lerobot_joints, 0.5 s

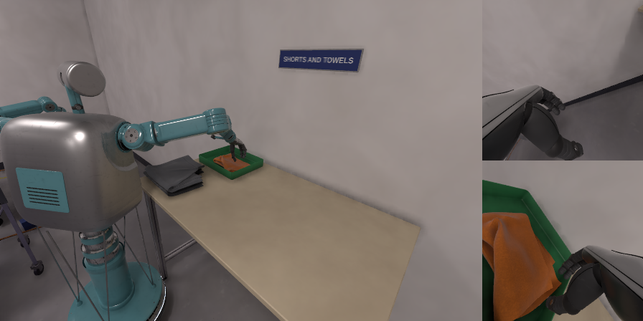R joints -20 107 9 100 60 -52 63, 489 -566 916, -9 -14 -99, 85 -52 0, 46, tips 15 16 124, 21 78 125, 4 78 125. L joints 96 93 -77 123 78 -60 26, 464 403 1012, 9 0 -100, -99 12 -9, 68, tips 15 -5 124, 21 -88 125, 4 -88 125. Torso joints 252. Base. Camera -651 -742 1438, 90 13 -42, 15 -99 2
{"right_j1.pos": -19.9, "right_j2.pos": 106.7, "right_j3.pos": 9.3, "right_j4.pos": 99.9, "right_j5.pos": 60.3, "right_j6.pos": -52.1, "right_j7.pos": 63.3, "right_grip.pos": 48, "right_thumb_x.pos": 14.7, "right_thumb_y.pos": 16.5, "right_thumb_z.pos": 124.4, "right_index_x.pos": 20.8, "right_index_y.pos": 77.8, "right_index_z.pos": 125.4, "right_middle_x.pos": 4.1, "right_middle_y.pos": 78.0, "right_middle_z.pos": 125.4, "left_j1.pos": 96.3, "left_j2.pos": 93.4, "left_j3.pos": -76.8, "left_j4.pos": 122.8, "left_j5.pos": 77.6, "left_j6.pos": -59.6, "left_j7.pos": 26.4, "left_grip.pos": 70, "left_thumb_x.pos": 15.0, "left_thumb_y.pos": -5.4, "left_thumb_z.pos": 124.2, "left_index_x.pos": 21.0, "left_index_y.pos": -88.1, "left_index_z.pos": 125.1, "left_middle_x.pos": 3.8, "left_middle_y.pos": -88.1, "left_middle_z.pos": 124.9, "t1.pos": 252.3, "forward.pos": 0.0, "left.pos": 0.0, "turn_left.pos": 0.0}

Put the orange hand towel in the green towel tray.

{"right_j1.pos": -33.9, "right_j2.pos": 113.4, "right_j3.pos": 14.9, "right_j4.pos": 95.1, "right_j5.pos": 60.6, "right_j6.pos": -54.0, "right_j7.pos": 80.9, "right_grip.pos": 44, "right_thumb_x.pos": 15.3, "right_thumb_y.pos": 17.5, "right_thumb_z.pos": 124.1, "right_index_x.pos": 20.8, "right_index_y.pos": 76.2, "right_index_z.pos": 125.4, "right_middle_x.pos": 4.1, "right_middle_y.pos": 75.5, "right_middle_z.pos": 125.4, "left_j1.pos": 96.3, "left_j2.pos": 93.4, "left_j3.pos": -76.8, "left_j4.pos": 122.8, "left_j5.pos": 77.7, "left_j6.pos": -59.5, "left_j7.pos": 26.4, "left_grip.pos": 70, "left_thumb_x.pos": 15.1, "left_thumb_y.pos": -5.8, "left_thumb_z.pos": 124.2, "left_index_x.pos": 21.1, "left_index_y.pos": -87.8, "left_index_z.pos": 125.1, "left_middle_x.pos": 3.8, "left_middle_y.pos": -87.9, "left_middle_z.pos": 124.9, "t1.pos": 252.3, "forward.pos": 0.0, "left.pos": 0.1, "turn_left.pos": 0.0}
